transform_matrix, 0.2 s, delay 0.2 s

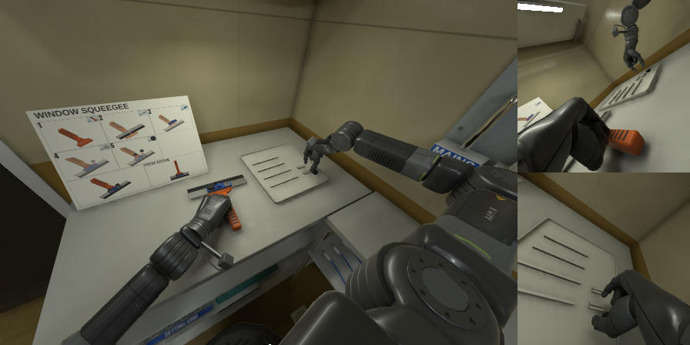R 402 -591 862, 0 1 -100, 91 -42 0, 22, tips 15 21 125, 15 73 126, 6 43 74, -10 40 66, -22 39 60. L 421 -218 831, 32 -52 -79, -41 68 -61, 0, tips 21 -44 80, 17 -51 125, 6 -44 74, -10 -40 66, -22 -39 60. Base. Head -39 36. Camera 122 -57 1301, 55 -50 -67, -62 -78 8
right matrix: 0.415 0.910 0.000 0.402 0.910 -0.415 0.010 -0.591 0.009 -0.005 -1.000 0.862; gripper: 0.022; thumb: 0.015 0.021 0.125; index: 0.015 0.073 0.126; middle: 0.006 0.043 0.074; ring: -0.010 0.040 0.066; little: -0.022 0.039 0.060
left matrix: -0.855 -0.409 0.319 0.421 -0.519 0.678 -0.520 -0.218 -0.004 -0.611 -0.792 0.831; gripper: 0.000; thumb: 0.021 -0.044 0.080; index: 0.017 -0.051 0.125; middle: 0.006 -0.044 0.074; ring: -0.010 -0.040 0.066; little: -0.022 -0.039 0.060
base: 0.000 0.000 0.000
head: -0.676 0.635

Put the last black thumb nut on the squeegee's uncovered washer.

right matrix: 0.437 0.900 -0.002 0.384 0.900 -0.436 0.009 -0.641 0.007 -0.006 -1.000 0.845; little: -0.021 0.039 0.060
left matrix: -0.854 -0.417 0.313 0.421 -0.521 0.685 -0.510 -0.217 -0.002 -0.598 -0.802 0.822; thumb: 0.022 -0.044 0.080; index: 0.014 -0.049 0.123; middle: 0.006 -0.044 0.075
